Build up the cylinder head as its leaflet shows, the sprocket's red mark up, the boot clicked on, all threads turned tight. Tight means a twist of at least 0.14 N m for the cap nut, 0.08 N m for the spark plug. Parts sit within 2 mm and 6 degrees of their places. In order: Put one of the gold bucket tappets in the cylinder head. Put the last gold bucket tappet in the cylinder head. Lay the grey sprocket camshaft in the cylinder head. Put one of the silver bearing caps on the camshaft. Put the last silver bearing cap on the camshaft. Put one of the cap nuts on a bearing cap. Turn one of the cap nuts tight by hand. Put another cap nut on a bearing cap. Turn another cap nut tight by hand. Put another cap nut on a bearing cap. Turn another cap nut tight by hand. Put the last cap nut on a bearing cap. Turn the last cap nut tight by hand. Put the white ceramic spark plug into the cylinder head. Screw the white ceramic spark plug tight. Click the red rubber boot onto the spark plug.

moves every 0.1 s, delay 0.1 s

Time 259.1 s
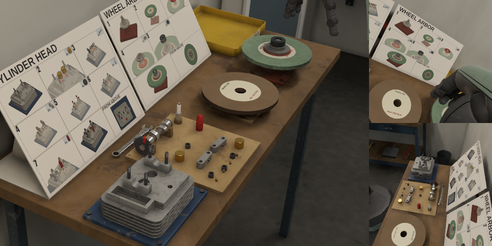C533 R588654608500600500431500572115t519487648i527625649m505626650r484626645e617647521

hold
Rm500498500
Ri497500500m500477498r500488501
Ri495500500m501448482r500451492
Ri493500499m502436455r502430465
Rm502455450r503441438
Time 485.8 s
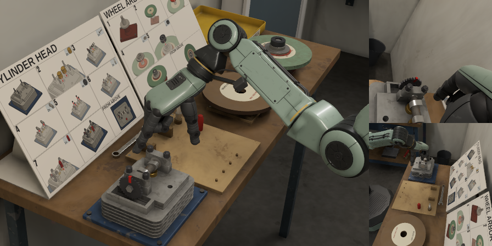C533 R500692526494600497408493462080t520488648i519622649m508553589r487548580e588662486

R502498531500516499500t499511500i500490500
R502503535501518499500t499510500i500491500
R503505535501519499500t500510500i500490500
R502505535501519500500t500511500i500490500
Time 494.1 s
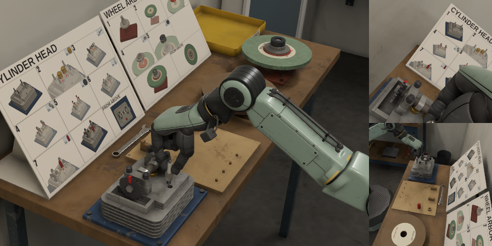C533 R503697510496600503414495551000t520544649i522568650m508554576r487551568e605673460

R502503501t502509497i501492498
R500504500500501499500i501493498
R500505500
R500504500t501507498
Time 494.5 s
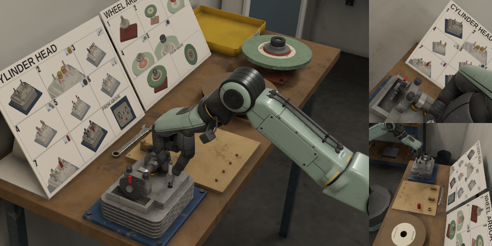C533 R504699511497600503415496552000t520544648i521569650m508554576r487552567e605673460

R500505500
R500505500
R500505500
R500504500
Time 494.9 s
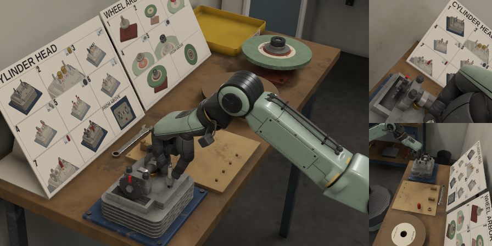C533 R504701511497600503415496552000t520544649i522569650m508554576r487552567e605673460

R501503500
hold
hold
R500501500t501505499i501495499
R500500500t500502500i500499500
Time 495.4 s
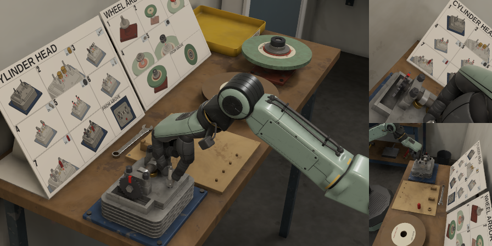C533 R504702511497600503415496552000t520543649i522569650m508554576r487552567e606673459

Rt500499500i500501500
hold
Rt500499500i500501500
Rt500499500i500501500
R500498501499496499500t500498500
R499496502497492497500i499501500
R501496506498490498500t500499500
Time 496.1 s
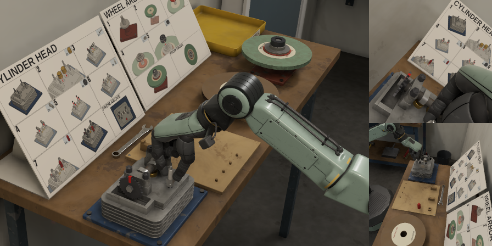C533 R504702511498600502414497550002t519541649i522571650m508554576r487552567e605673460

R502497510499491500500i500501500m500500501r500499501
R497499510500495500500m500499506r500498506
R489500506m500499505
R489500497m500499508r500499507
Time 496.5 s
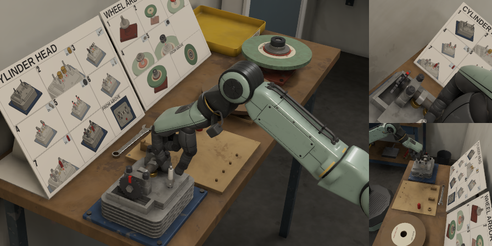C533 R504700514500600500408499540003t519540649i521572650m508553577r487550569e602672463

R493500489500500500500m500500505r500499506
R494500485m500501504
R496500484t507502500m500500503
R508500483t512504500m500500503
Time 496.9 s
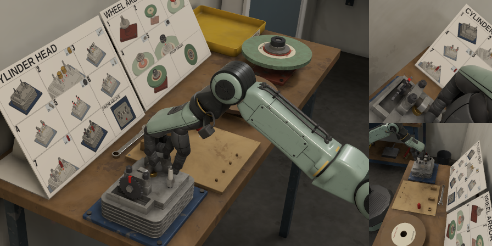C533 R500700512500600501408500539006t511537649i521572650m508553585r487549578e600672464

R521500485t516506500
R518500496
R511500510t500501500m500500501r500500501
R507501517t496499500
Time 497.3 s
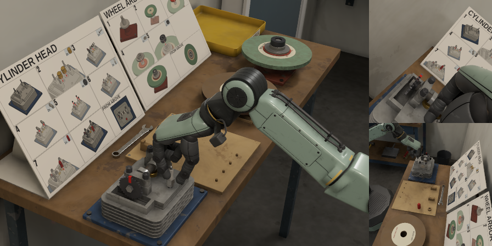C533 R506700507499600501408499539003t524541649i521573651m508553588r487549578e606673460

R506501520i499498499
R495501523
R484501524i497498499
R485500511
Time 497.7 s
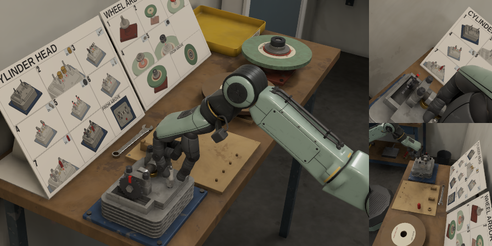C533 R505700511499600500408499538004t520540649i523574651m508553589r487549579e604673462

R490500492i499500500m500500501
R492500481i500501500
R495499480
R509500482t510501500
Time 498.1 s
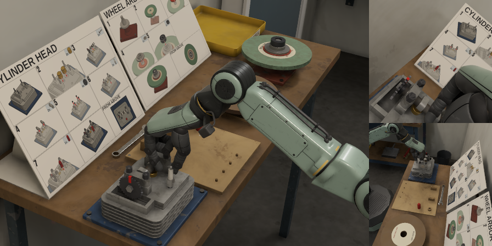C533 R500701513500600501408500540004t511539648i521572650m508553589r487549579e600672464

R521500485t516504501
R518500497t510504500
R510500509t501501500
R507501517t498500500
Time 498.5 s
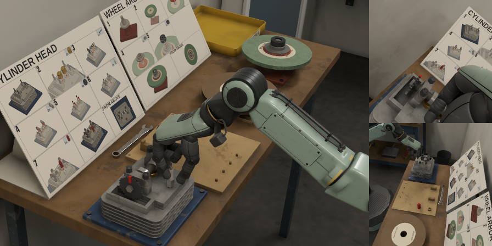C533 R506700507499600501408499539003t522541649i521573650m508553590r487549579e606673460

R506501520i499498500
R495501523i498498500
R484501524t499500500i497498500
R484500509i499496499
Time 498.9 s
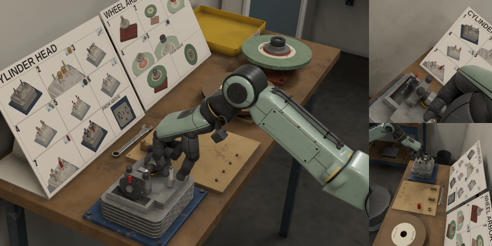C533 R505701511499600501408499538004t520541649i522574651m508553590r487549579e604673462

R490500491i500499500r500500501
R492500481
R495499481t503500500i500501500
R509500482t510501501
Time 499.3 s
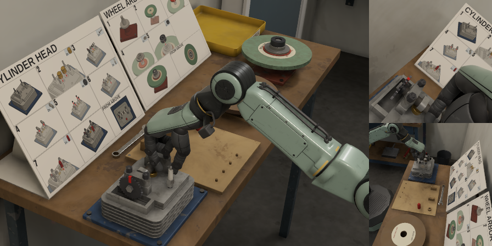C533 R500701512500600501408500540004t511539648i521571650m508553590r487549580e600672464

R521500485t516504501
R518500497t510504500
R510500509t501501500
R507500517t498500500
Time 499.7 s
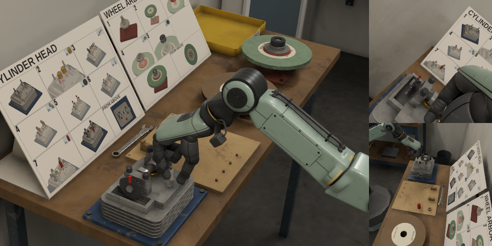C533 R506701507499600501408499539004t522540649i521573650m508553590r487549580e606673460

R506501520t497500500
R495501523
R484500524i498499500
R485500512i498497499
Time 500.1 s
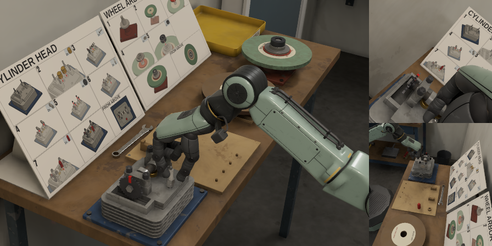C533 R505701510499600500407499538004t520541649i523574651m508553590r487549580e604673462

R490500493i500499500
R492500481
R495499480i500501500
R509500482t510501500
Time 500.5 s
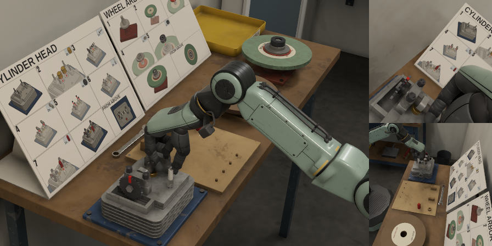C533 R500701512500600501408500540004t511540648i521572650m508553590r487549580e600672464

R521500485t516503500
R518500497
R510500509t501501500
R507501517t498499500
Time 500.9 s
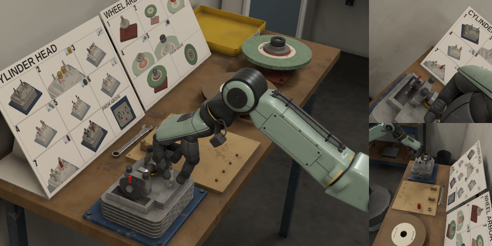C533 R506701507499600501408499539003t522541648i521573650m508553590r487549580e606673460

R506501520t497499500
R495501523i498498499
R484501524i498498500
R485500511i498497499
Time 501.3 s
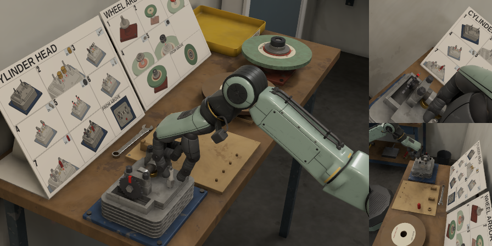C533 R505701511499600500408499538004t520540648i522574650m508553590r487549580e604673462

R490500492i499500500
R492500481i500501500
R495499481
R508500482t511501501
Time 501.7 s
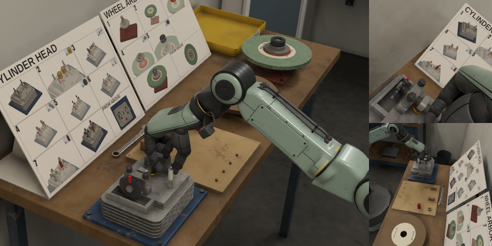C533 R500701513500600501408500540004t510539648i521572650m508553590r487549580e600672464

R521500484t516503501
R519500496t511504500
R510500509t501501500
R507500517t498500500
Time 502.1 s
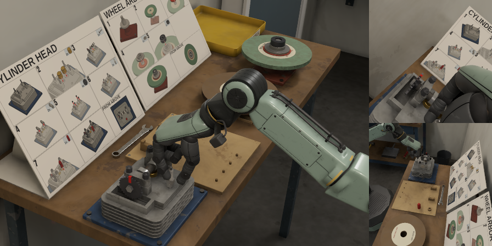C533 R506701507499600501408499539004t522540649i521573650m508553590r487549580e607673460

R506500519i499498499
R499500515
R492500511i498499500
R493500510
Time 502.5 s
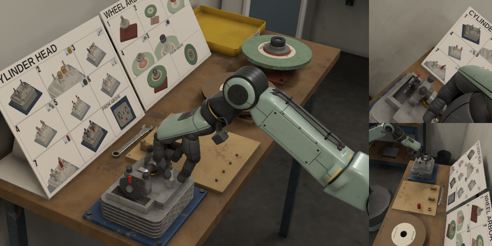C533 R505701508499600500407500537002t520541648i523571650m508553590r487549580e605673461

Ri498499500
R499500499
R499500495i499500500
R499500496i500501500
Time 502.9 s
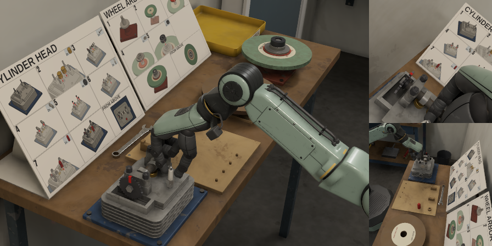C533 R504701512500600500408500540003t520541649i521572650m508553590r487549580e603673462

hold
hold
R500500501
R500500501
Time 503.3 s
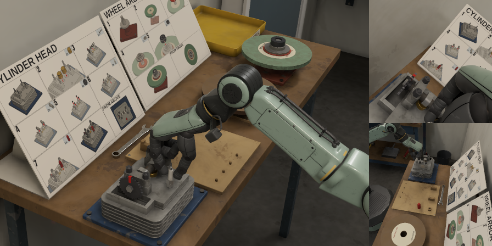C533 R504701511500600500408500540003t520540649i521572650m508553590r487549580e603673462

hold
hold
R502499507
R503499512
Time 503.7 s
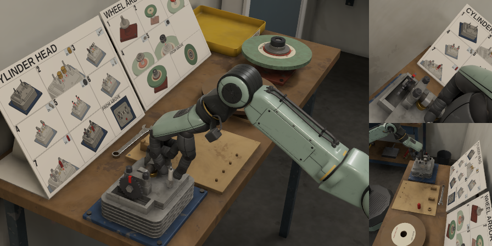C533 R504701511500600500408500539003t520540649i521572650m508553590r487549580e603673462

R496500510
R489500506
R489499497
R493500489
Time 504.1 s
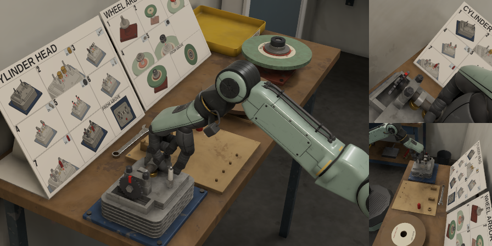C533 R502701515500600500408500539003t520540649i521572650m508553590r487549580e601672464

R494500485
R496500484
R509500483t510502501
R521500484t515503501
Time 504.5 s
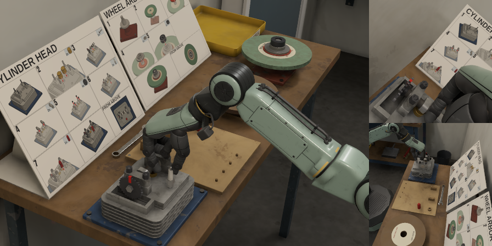C533 R500701512500600501408500540006t508538648i521573650m508553590r487549580e600672463

R518500494t514505500
R511500509t501501500
R508501517t497500500i500498500
R506501520i499496499
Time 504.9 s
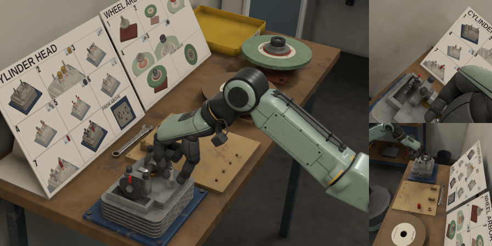C533 R506701508499600500408499538005t523541649i522576651m508553590r487549580e606673461

R495501521i499493499
R482500514i500492498
R481499500i500498500
R488500487i500501500
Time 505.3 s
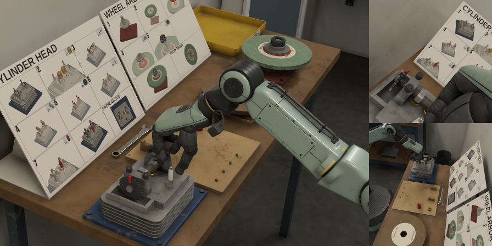C533 R504701516500600500408500539002t520541649i521571650m508553590r487549580e602672464

R493500483
R497500484
R509500483t511503500i500501500
R521500484t515504500
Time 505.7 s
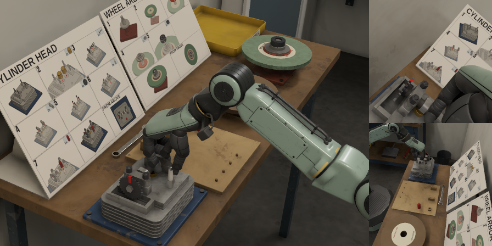C533 R500701511500600501408500540005t508538648i521571650m508553590r487549580e600672463

R518500495t513504499
R510500509t501501500
R508501517t497499500
R506501520i499497499
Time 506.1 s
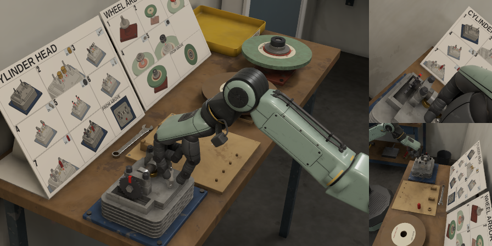C533 R506701507499600500408499539003t524541648i522574651m508553590r487549580e606673460

R495501522i499495499
R483501516t499500500i499492498
R482499502i500498499
R488500487i500501500
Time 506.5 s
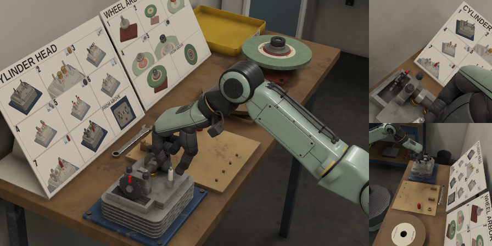C533 R504701515499600500408500539003t520540648i521571650m508553590r487549580e602672464

R492500482
R496499484
R510500484t511502501
R521500484t516504501
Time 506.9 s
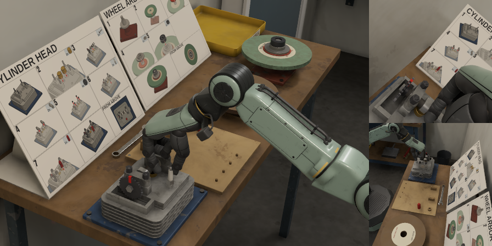C533 R500701511500600501408500540006t508538648i521572650m508553590r487549580e600672463

R518500494t514504500
R510500508t502501500
R508501517t497500500
R507501520i499497499
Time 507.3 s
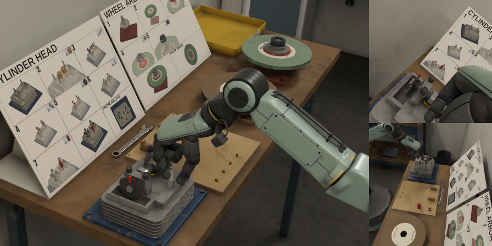C533 R506701507499600500408499539004t524541649i522575651m508553590r487549580e606673460

R496501522t497500500i499495499
R482501516i500492499
R481499502i500498500
R488500487
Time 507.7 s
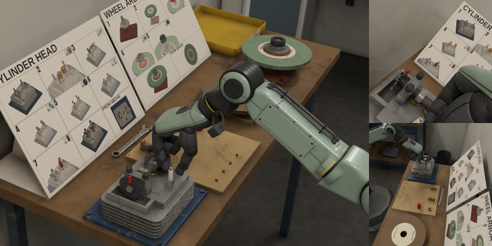C533 R504701515499600500408500539003t520541649i521571650m508553590r487549580e602672464

R493500482i500501500
R497499484
R509499484t512502500
R521500484t516503500
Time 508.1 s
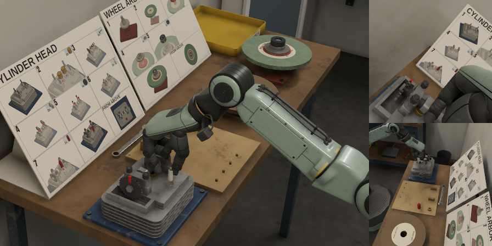C533 R500701511500600501408500540005t508538648i521571650m508553590r487549580e601672463

R518500494t514504500
R510500508t501501500
R508500517t497500500
R506501521t496499500
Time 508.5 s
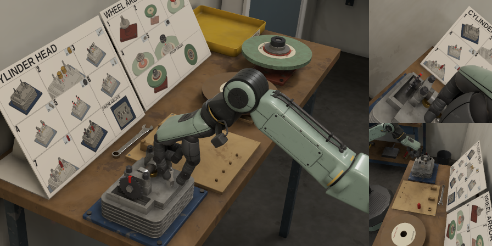C533 R506701507499600500408499539003t524541649i522574651m508553590r487549580e606673460

R495501523i499496499
R483501517i499492498
R482499502t499500500i499498499
R488500487
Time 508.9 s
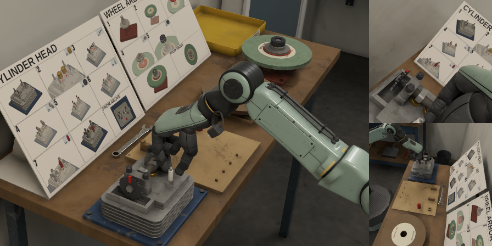C533 R503701515499600500408500539003t520540649i522571650m508553590r487549580e602672464

R492500482i500501500
R496499484t505501500
R510500484t512503501
R521500484t516504501
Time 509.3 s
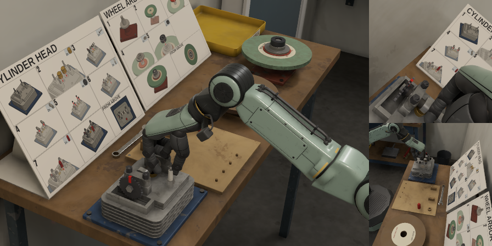C533 R500701511500600501408500540006t508537648i521571650m508553590r487549580e600672463

R518499494t513505500
R510500508t501501500
R508501517t497500500i500499500
R507501520t496499500i499498500
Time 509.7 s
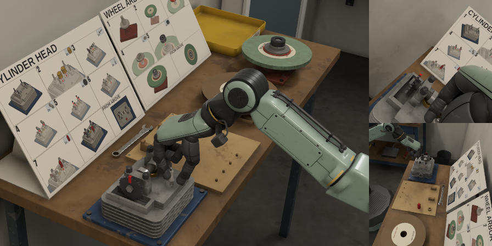C533 R506701508499600500408499538003t523541649i522574650m508553590r487549580e606673460

R500501515i499497500
R492501506i499493499
R490500498i499494499
R494500496i499499499
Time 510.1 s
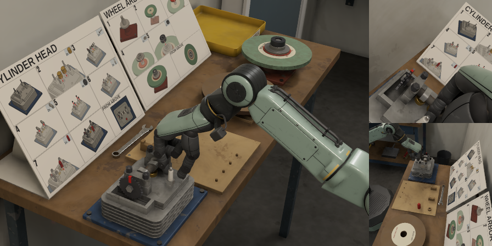C533 R505701512500600500408500539003t520540649i522572651m508553590r487549580e604673462

R498500496
Ri500502500
hold
hold
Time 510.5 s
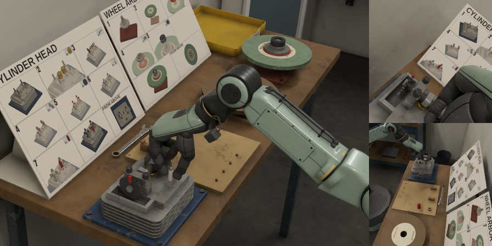C533 R503701511500600500408500540003t520540649i521571650m508553590r487549580e603673462

R502500506
R503500510
R496500510
R489500507
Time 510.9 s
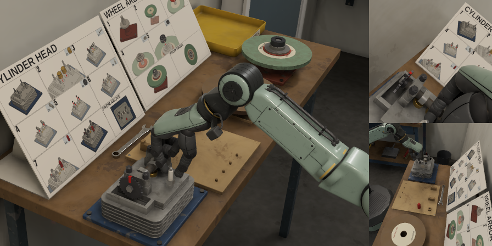C533 R504701514500600500408500540003t520540649i521572650m508553590r487549580e602672463

R489500498
R493500489
R494500484
R496500483
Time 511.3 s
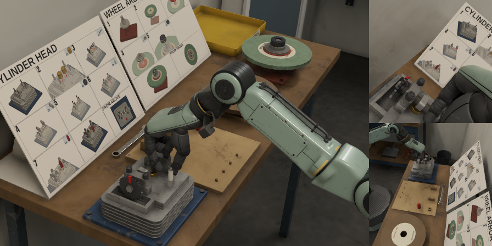C533 R501701514500600500408500540004t515539649i521572650m508553590r487549580e600672464

R509500483t511503500
R521500485t516504500
R518500495t513505499
R511500509t501501500
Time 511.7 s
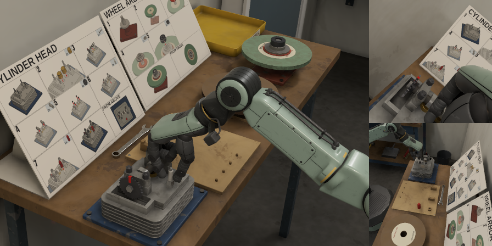C533 R504701508500600500408499539003t520540649i521572650m508553590r487549580e605673460

R508500517t497499500
R506501520i499497499
R495501522t498499500i499495499
R484501522i498494498
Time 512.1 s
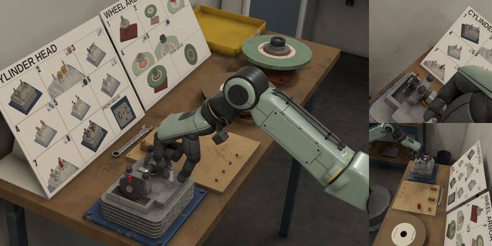C533 R506701509499600500407499538005t521540648i523576651m508553590r487549580e606673461

R483499505t499500500i499497499
R489500489i499500500
R492500481
R496499482i500501500
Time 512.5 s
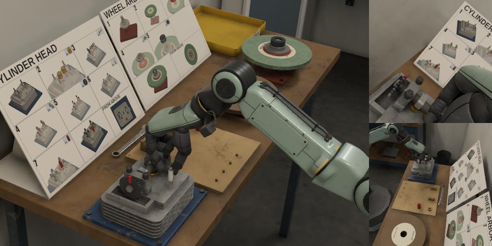C533 R501701514500600500408500540003t516540648i521571650m508553590r487549580e600672464

R509500483t510502501
R521499484t515502501
R519499492t517501501
R511500507t504500500
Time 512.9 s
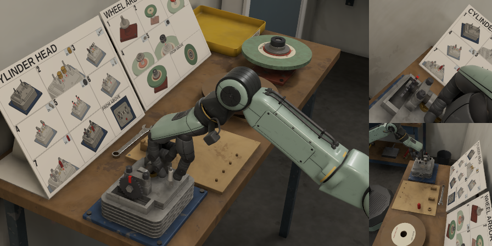C533 R504701508500600500408499539003t518540649i521572650m508553590r487549580e605673461

R508501517t498499500
R507501519i499495499
R500501514i499494499
R493501509
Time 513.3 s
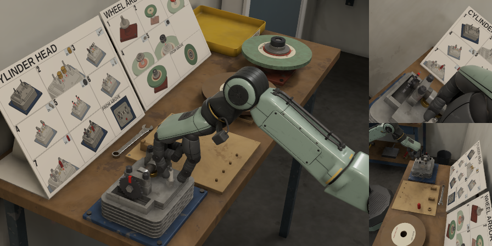C533 R506701509499600499407499538005t521540648i523575651m508553590r487549580e606673461

R492500501i499493498
R495499498i499496499
R497500496i500501500
hold
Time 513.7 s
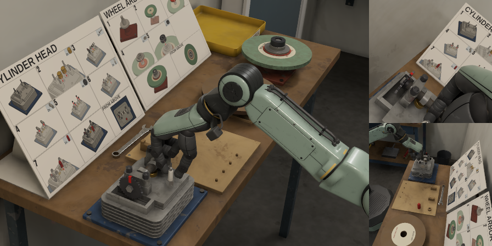C533 R504701512500600500408500540002t520540648i522569649m508553590r487549580e603673462

R501500501
R503500507i500502500
R504500511
R496500510
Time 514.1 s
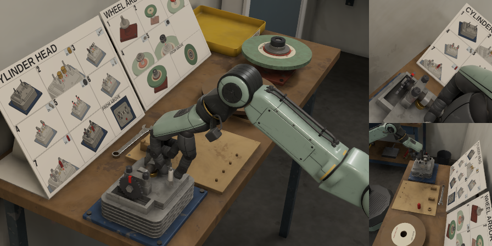C533 R504701513500600500408500539003t520540648i521572650m508553590r487549580e603673463

R488500506
R489500497
R494500489
R495500485t502502500
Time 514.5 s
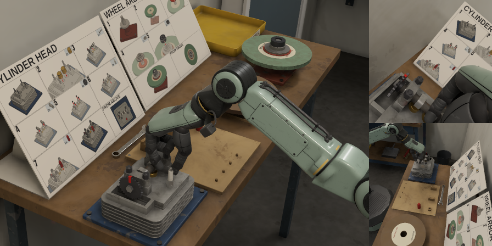C533 R501701515500600500408500539005t518539649i521572650m508553590r487549580e600672464

R496500483t506502501
R508500483t510502501
R521500484t516502501
R519499492t518501501
